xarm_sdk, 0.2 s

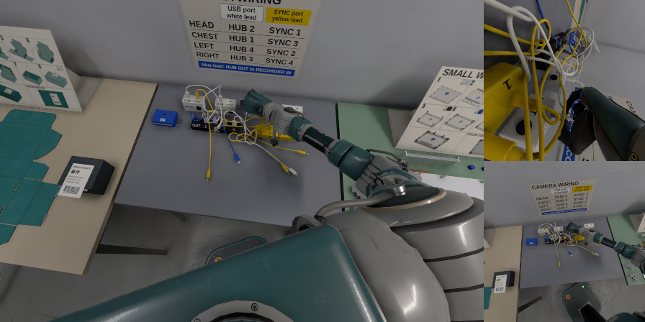R 636 -242 85, 83 -32 -46, 39 92 6, 2, tips 16 35 105, 21 58 109, 6 45 62, -10 43 56, -22 42 51. Base. Head -18 65. Camera 108 -22 741, 39 -13 -91, -31 -95 0
arm.set_servo_cartesian([635.8, -242.4, 84.7, 172.2, 62.5, 149.8])
arm.set_gripper_position(14)
arm.move_thumb(15.5, 34.9, 105.3)
arm.move_index(20.7, 57.8, 108.5)
arm.move_middle(6.5, 45.2, 62.4)
arm.move_ring(-10.4, 42.8, 55.7)
arm.move_little(-21.9, 41.8, 50.6)
base.move(0.0, 0.0, 0.0)
head.move(-18.1, 65.4)

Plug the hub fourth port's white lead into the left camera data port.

arm.set_servo_cartesian([635.3, -243.9, 79.9, 172.8, 62.3, 150.3])
arm.set_gripper_position(0)
arm.move_thumb(19.5, 48.9, 98.3)
arm.move_index(21.7, 42.8, 99.5)
arm.move_middle(6.5, 44.5, 63.3)
arm.move_ring(-10.7, 43.1, 55.5)
arm.move_little(-21.5, 41.8, 50.5)
